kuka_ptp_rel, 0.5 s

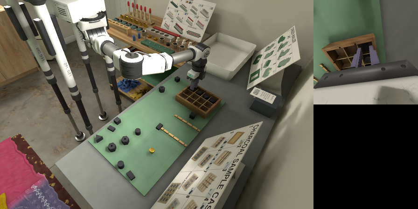R joints 25 94 -95 95 -87 84 -100, 737 208 857, 0 0 -100, 17 99 0, 22. Torso joints 611. Base. Camera 995 -563 1526, -38 58 -72, 82 56 2

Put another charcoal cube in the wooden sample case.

PTP_REL {A1 0.78, A2 2.77, A3 3.33, A4 11.17, A5 2.30, A6 1.69, A7 15.09}
SET_torso({t1 -1.6})
